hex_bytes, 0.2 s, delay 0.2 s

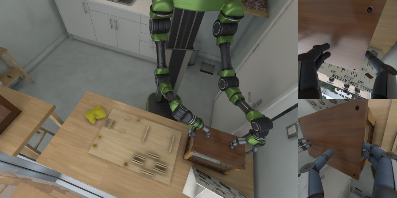R 393 951 356, 44 84 -31, -84 51 19, 70, tips 0 -44 145, 12 43 146, -12 43 146. L 633 957 271, -37 91 -20, 88 27 -40, 84, tips 0 51 145, 12 -50 146, -12 -50 146. Base. Camera 2038, 5 83 55, 100 -6 0

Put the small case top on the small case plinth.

7F5815834800800800915800800800800800800800800800811815836800800800727800800800800800800800800800800800800
